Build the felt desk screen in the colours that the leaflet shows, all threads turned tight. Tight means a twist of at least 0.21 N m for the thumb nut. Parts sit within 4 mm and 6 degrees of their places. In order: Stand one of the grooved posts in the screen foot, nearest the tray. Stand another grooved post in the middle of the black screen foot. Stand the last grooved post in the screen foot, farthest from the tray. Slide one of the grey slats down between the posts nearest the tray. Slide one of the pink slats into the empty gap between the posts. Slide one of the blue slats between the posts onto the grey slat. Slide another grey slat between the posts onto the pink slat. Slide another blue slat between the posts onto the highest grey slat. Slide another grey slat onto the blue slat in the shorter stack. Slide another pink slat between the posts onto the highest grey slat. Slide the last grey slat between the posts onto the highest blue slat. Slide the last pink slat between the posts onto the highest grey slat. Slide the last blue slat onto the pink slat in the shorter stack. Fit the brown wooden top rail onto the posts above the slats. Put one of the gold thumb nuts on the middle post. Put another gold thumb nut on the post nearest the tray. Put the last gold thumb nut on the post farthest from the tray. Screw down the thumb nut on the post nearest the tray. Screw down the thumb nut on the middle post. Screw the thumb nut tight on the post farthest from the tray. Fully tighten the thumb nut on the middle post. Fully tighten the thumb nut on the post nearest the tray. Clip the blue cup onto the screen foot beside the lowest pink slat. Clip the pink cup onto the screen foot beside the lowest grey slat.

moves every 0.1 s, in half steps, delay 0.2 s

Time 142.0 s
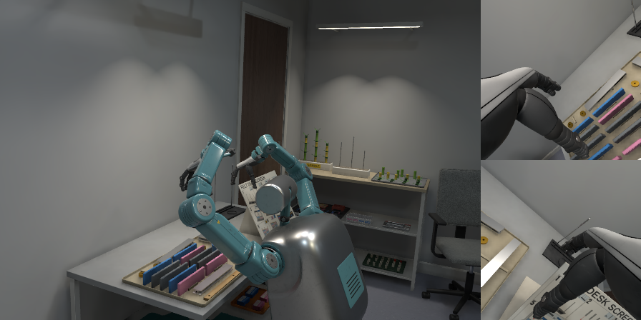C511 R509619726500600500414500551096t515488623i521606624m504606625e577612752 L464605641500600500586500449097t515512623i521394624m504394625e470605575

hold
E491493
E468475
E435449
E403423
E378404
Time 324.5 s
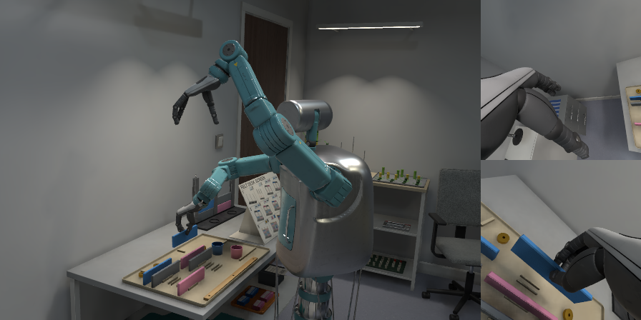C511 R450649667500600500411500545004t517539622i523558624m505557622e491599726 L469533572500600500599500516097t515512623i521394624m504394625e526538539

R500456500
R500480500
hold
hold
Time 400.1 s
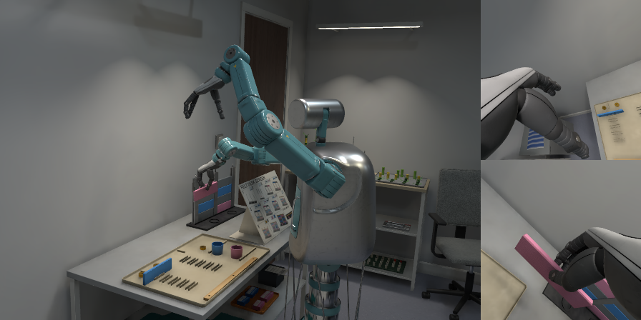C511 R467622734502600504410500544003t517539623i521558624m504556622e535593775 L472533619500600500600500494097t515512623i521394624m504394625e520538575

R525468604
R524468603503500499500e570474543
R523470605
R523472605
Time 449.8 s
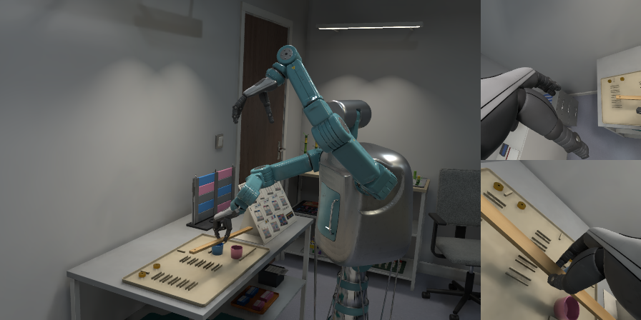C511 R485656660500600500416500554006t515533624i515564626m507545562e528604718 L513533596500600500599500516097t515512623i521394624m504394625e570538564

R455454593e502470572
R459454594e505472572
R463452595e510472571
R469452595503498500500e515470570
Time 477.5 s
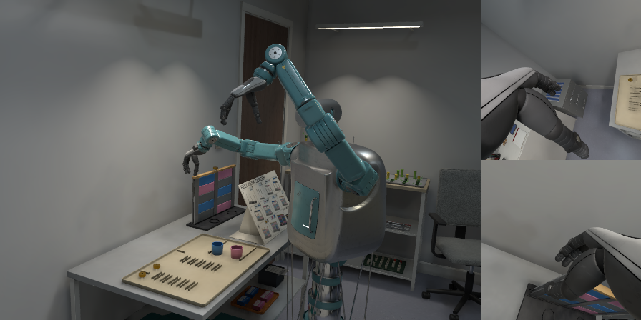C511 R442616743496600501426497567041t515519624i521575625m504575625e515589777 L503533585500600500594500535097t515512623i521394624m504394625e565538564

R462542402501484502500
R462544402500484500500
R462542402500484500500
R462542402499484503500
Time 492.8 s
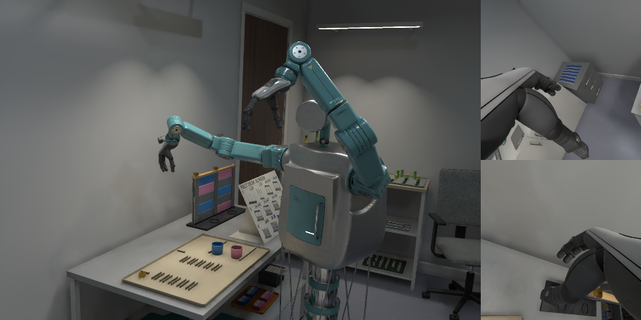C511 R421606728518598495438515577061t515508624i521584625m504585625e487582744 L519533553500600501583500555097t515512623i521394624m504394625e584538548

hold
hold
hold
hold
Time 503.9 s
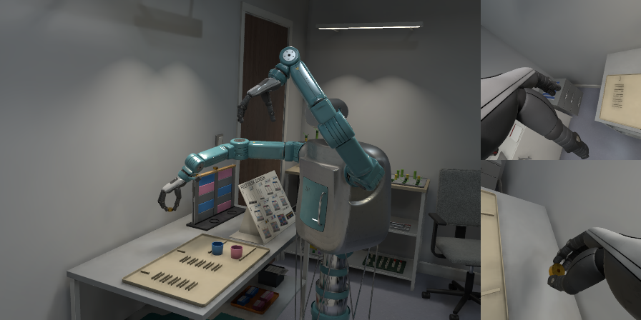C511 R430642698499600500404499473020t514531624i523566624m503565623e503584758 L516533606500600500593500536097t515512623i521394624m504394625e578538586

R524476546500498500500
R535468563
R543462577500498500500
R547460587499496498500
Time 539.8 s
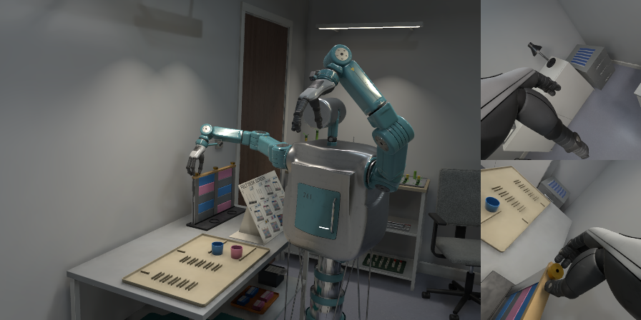C511 R449618775500600500447500415036t515521625i521572626m504572625e527576782 L552533560500600500570500571097t515512623i521394624m504394625e616538567

R500502500500504500500t500506500i500494500m500494500
R500502500500508500500t500505500i500499500m500495500
R500500500500512500500t500500499m500494500
R500500500500520500500t501504499i500496499m500499499
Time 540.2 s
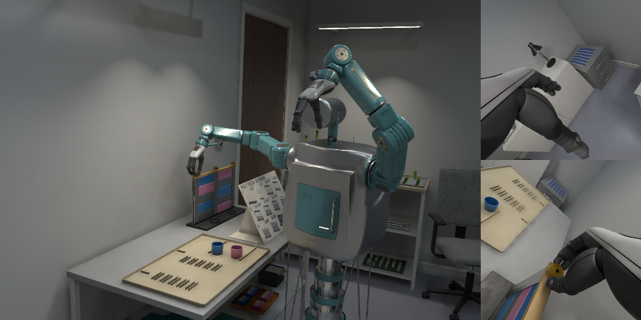C511 R449619775500600500444500417022t515528625i521566626m504565626e528576782 L552533560500600500570500571097t515512623i521394624m504394625e616538567

R500502500500534500500t501510497i500491498m500497498
R503500501500560500500t502517496i500488497m500496498
R503500501502582499500t502518495i499488497m501495498
R500500500500590500500i499488496
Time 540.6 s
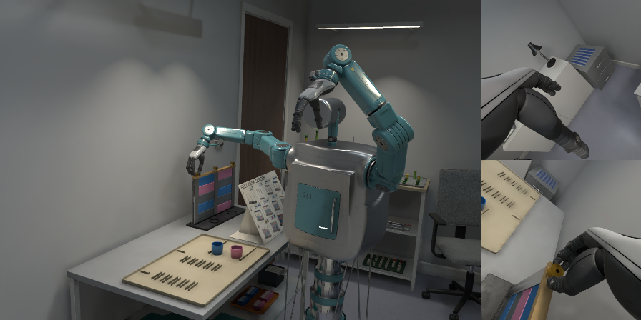C511 R449619775500600500429500430021t514529624i521565626m504564625e535574784 L551533560500600500570500571097t515512623i521394624m504394625e616538567

R500500500501588502500t503516495m501494498e536406482
R500500500501582502500
R500500500500578500500
R500500500498574501500
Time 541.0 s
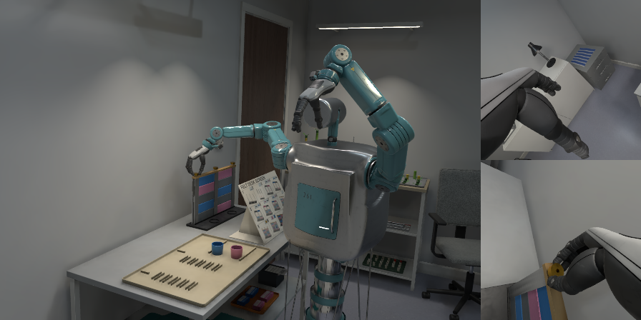C511 R449619775500600501400500493020t515530624i522565626m505565625e543556780 L552533560500600500570500571097t515512623i521394624m504394625e616538567

R500500500500572500500e459412440
R500500500500572500500e459442452
R498500501500580500500
R499500503500598500500t502514496i499489497m500494498
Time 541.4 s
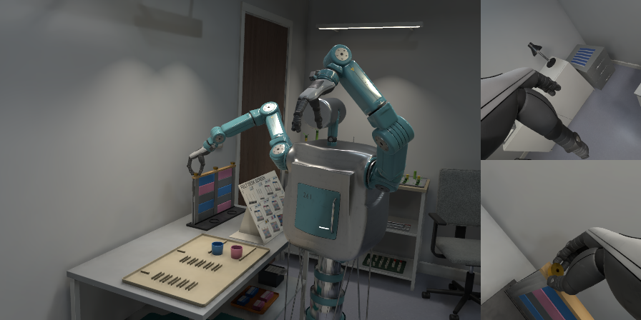C511 R449619774500600500407500538020t515530624i522565626m505565626e536537769 L552533560500600500570500571097t515512623i521394624m504394625e616538567

R499500503500614500500t502513496i499490497m500495498
R498500501501618502500t502515496i499489497
R499500503501616502500t502517495i499488497m500495498
R499500503500614500500
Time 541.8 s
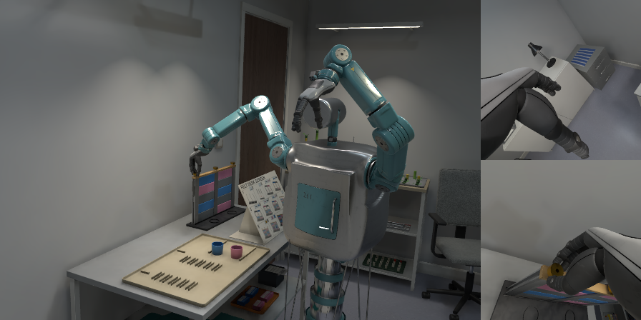C511 R448619774500600500467500594020t515529624i522564625m504564625e520534760 L551533560500600500570500571097t515512623i521394624m504394625e616538567

R499500503500612500500
R499500503502612499500i499490497
R501498502502614499500
R501498502500616500500
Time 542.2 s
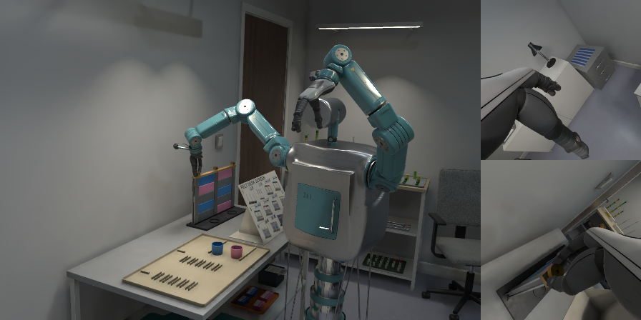C511 R448619775500600500538500593019t514529624i522563626m504564625e504543754 L552533560500600500570500571097t515512623i521394624m504394625e616538567

R501500502500600500500
R501500502500556500500e471536489
hold
Rt504516496
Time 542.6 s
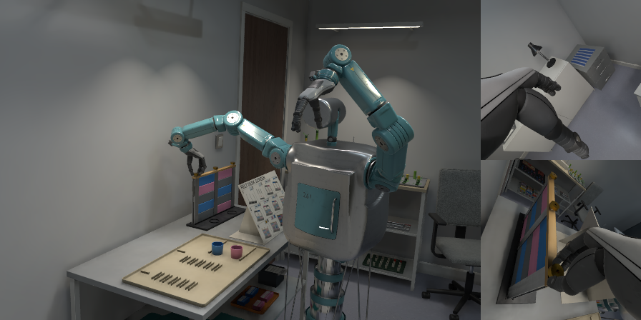C511 R448619775500600500592500539019t514529624i522563626m504564625e493555752 L551533560500600500570500571097t515512623i521394624m504394625e616538567

Rt504513497i499493498m500496499
Rt502508498i499496499m500498499
Rt500502500i500499500m500499500
R500498500500498500500t499499500i500501500m500501500e501492493
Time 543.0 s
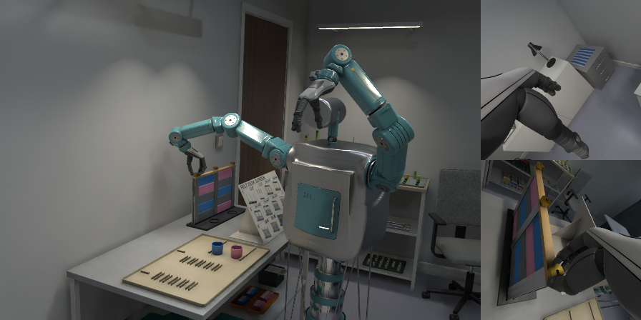C511 R448619775500600500592500539020t515529625i522564626m504564625e493555752 L552533560500600500570500571097t515512623i521394624m504394625e616538567

R500498500500494500500t499499500i500501500m500502500e499488489
R500498500500486500500t500499500i500502500m500503500e502484492
R500498500500474500500t500498500i500502500m500503500
R500498500500452500500t500493499i500508499m500507499
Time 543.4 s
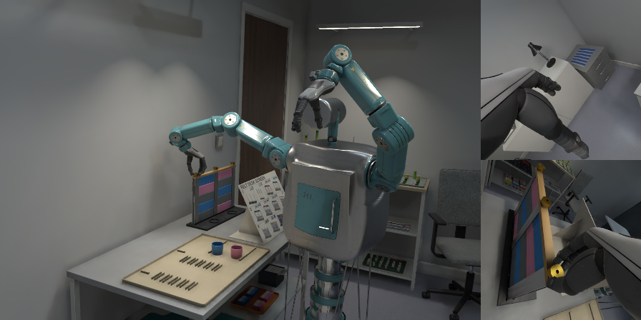C511 R448619775500600500590500544024t514527625i522566626m504566626e493553750 L552533560500600500570500571097t515512623i521394624m504394625e616538567

R502500499500420500500i500507499m500505499
R502498499500396500500t501496500i499505500m500504500
R502498499500384500500t501499500
R502500499500384500500
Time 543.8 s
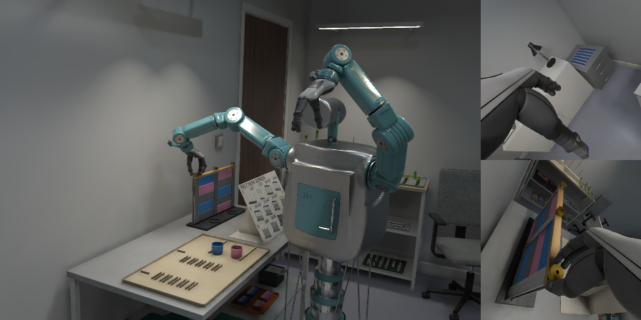C511 R448618775500600501555499584036t514521624i522573625m504572625e502543752 L552533560500600500570500571097t515512623i521394624m504394625e616538567

R501500497498390501500i500499500
R501500497497394499500
R502502499500394500500
R502502499500394500500
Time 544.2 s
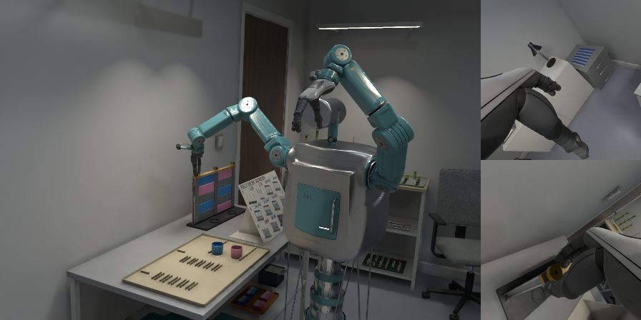C511 R448618775500600500485500599036t515521624i521573626m504573625e518534758 L552533560500600500570500571097t515512623i521394624m504394625e616538567

R502500499500400500500
R502500499500408500500
R500500500500418500500
R499498503498424501500e551564558
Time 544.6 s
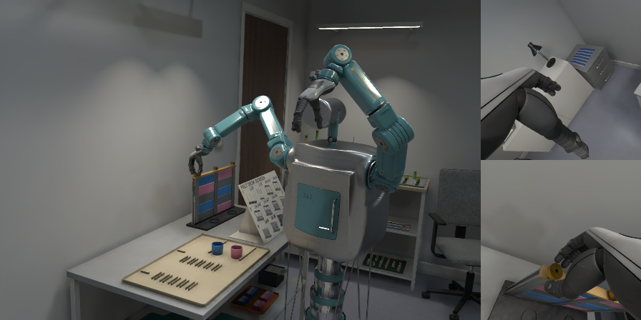C511 R449618774500600501421500562036t515521624i521572626m504573625e534536767 L552533560500600500570500571097t515512623i521394624m504394625e616538567

R501498502500426500500e551598570
R500502500500424500500
R500502500500422500500
R499500498500418500500
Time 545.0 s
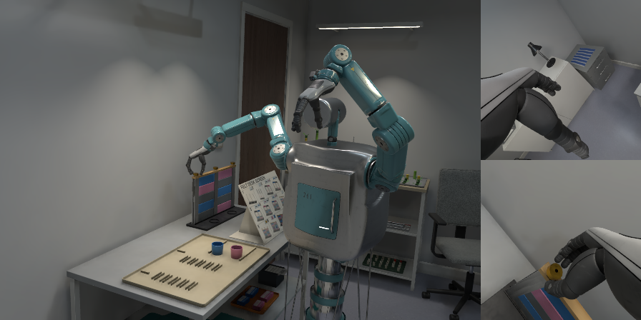C511 R449618775500600500401500511036t515521624i521572626m504573625e543553779 L552533560500600500570500571097t515512623i521394624m504394625e616538567

R500498500502416499500
R501500502503414501500
R499500503501410502500
R498500501500408500500
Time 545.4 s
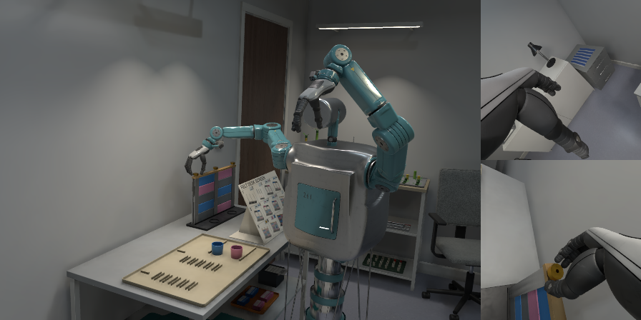C511 R449618775500600500416500446036t515521624i521572626m504573625e539572784 L552533560500600500570500571097t515512623i521394624m504394625e616538567

R500500500500430500500
R500502500502458499500
R501502502502482499500
R501502502502494499500
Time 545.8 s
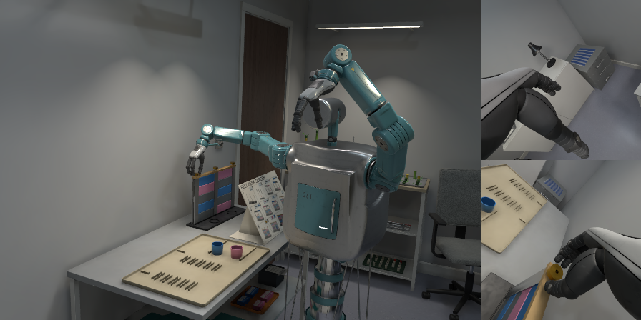C511 R449618775499600499450499413036t515521624i521572626m504573625e525577781 L551533560500600500570500571097t515512623i521394624m504394625e616538567

hold
R500500500
Rt500502500i500496500m500498500
R500500500t500505500i500494500m500495500
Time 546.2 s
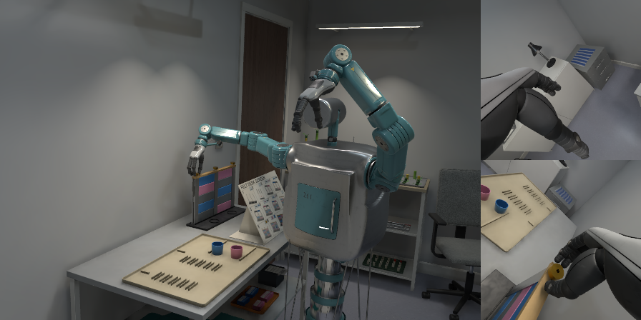C511 R449619775500600500455500411036t515521624i521572626m504573625e524577781 L552533560500600500570500571097t515512623i521394624m504394625e616538567

R500500500500502500500i500494500m500495500
Rt500504500i500493500m500495500
R500500500500504500500t500504500i500493500m500495500
R501500502500508500500t500504500i500498499m500495500
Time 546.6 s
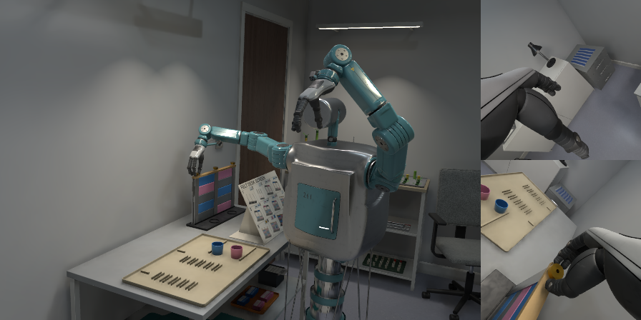C511 R449619775500600500454500411027t515525624i521567626m504568625e525577781 L552533560500600500570500571097t515512623i521394624m504394625e616538567

R501500502500512500500t500504500i500500499m500495500
R501502502500520500500t500501500i500495499m500499500
R501502502500532500500t501506498i499490498m500497498
R501502502500556500500t501512497i499486497m500495498
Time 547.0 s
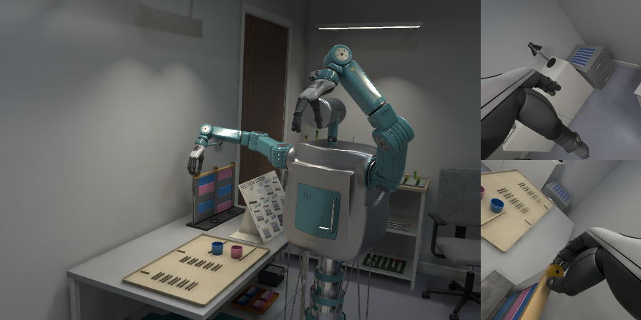C511 R449618775500600500448500414022t515528625i521565626m504565626e527577782 L552533560500600500570500571097t515512623i521394624m504394625e616538567

R501502502502582499500t501515496i499486496m500494497
R502500503500592500500e569440504
R502500503500590500500
R502500503501584502500
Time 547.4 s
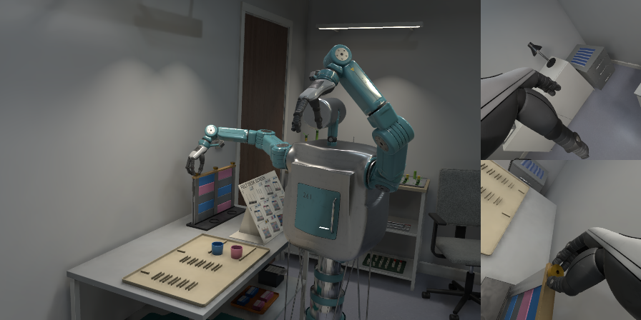C511 R449619774500600500416500446019t515529624i522563626m504564625e540570784 L552533560500600500570500571097t515512623i521394624m504394625e616538567

R502500503501580502500t502513496
R502500503500578500500
R502500503500576500500e470404448
R503502501500576500500e472450467
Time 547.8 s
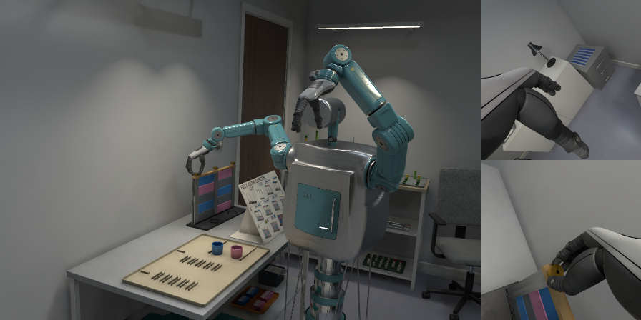C511 R449618774500600500401500511019t515530624i522563626m504564625e542549777 L551533560500600500570500571097t515512623i521394624m504394625e616538567

R504502502500586500500e468492488
R504500502502596499500
R501500502502604499500
R501500502502606499500
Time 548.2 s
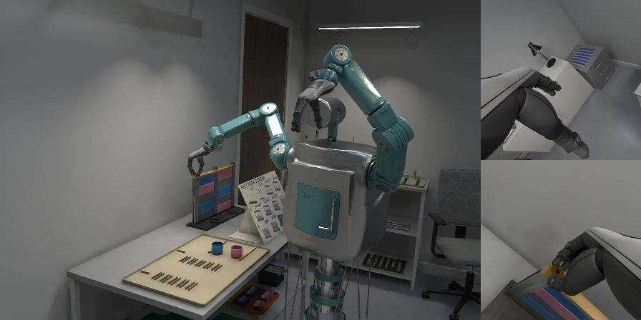C511 R448619774500600499419500559019t515530624i522563626m504564625e534542772 L551533560500600500570500571097t515512623i521394624m504394625e616538567

R503500501502606499500
R503500501502606499500
R503500501500606500500
R503500501500606500500
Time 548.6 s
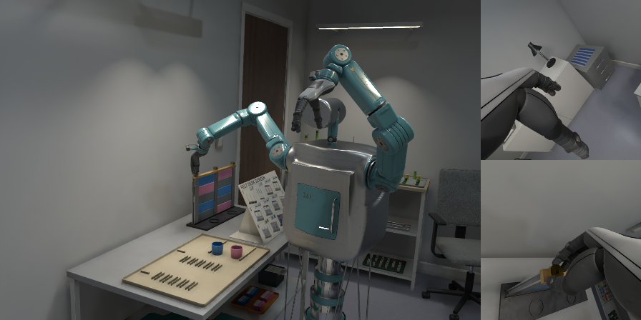C511 R448619775500600500492500600019t516529624i522562626m504564625e517544766 L551533560500600500570500571097t515512623i521394624m504394625e616538567

R503500501499606498500e429544472
R503500501499604498500e430536462
R503500501501602497500e434524448
R502500499502596499500e440518442
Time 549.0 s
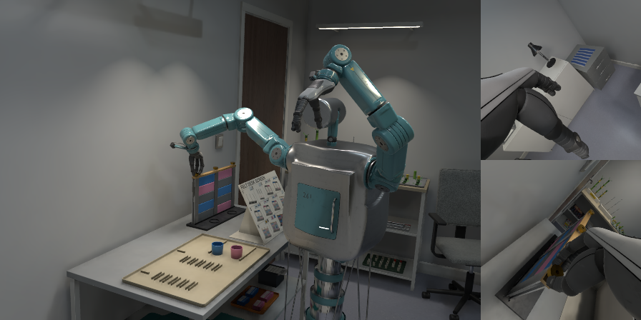C511 R448619775500600500565500576019t515529624i522562626m504563625e502552759 L551533560500600500570500571097t515512623i521394624m504394625e616538567

R499498498500562500500
R499498498
hold
hold
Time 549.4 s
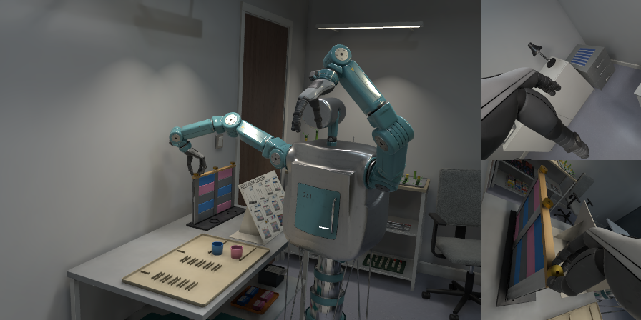C511 R449619775501600500592499539019t515528624i522562626m504563625e493556752 L551533560500600500570500571097t515512623i521394624m504394625e616538567

R499500498t501512497i499491497m501497499e500490491
R499500498501496502500t500505499i499496499m500499500e499486489
R499498498501494502500t500499500i500501500m500501500e501486490
R499498498500488500500i500501500e503486494
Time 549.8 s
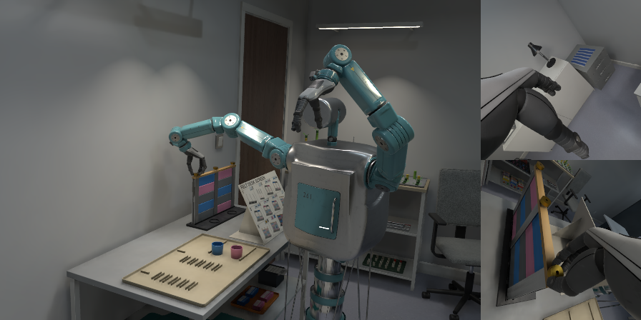C511 R449619775501600500592499539019t515528624i522562626m504563625e493554751 L552533560500600500570500571097t515512623i521394624m504394625e616538567

R499498498500476500500t500498500i500501500m500502500
R499498498500460500500t500497500i500502500m500502500
R500498500500432500500t500495500i500505499m500505500
R500498500500408500500t500494500i499510499m500506500
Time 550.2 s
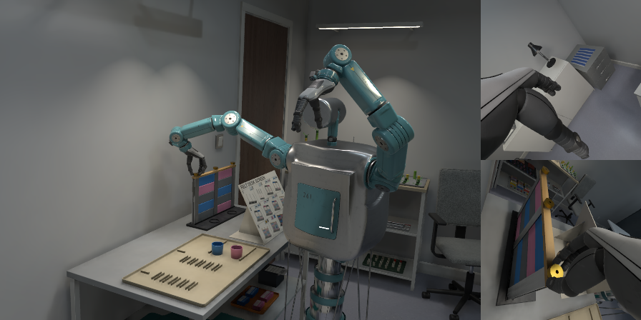C511 R448618775500600500586500551024t515527624i522565626m504565625e495550750 L552533560500600500570500571097t515512623i521394624m504394625e616538567

R502498499500394500500t500497500i499508499
R502500499500392500500i499504500
R502500499498392501500
R502500499498392501500i500499500
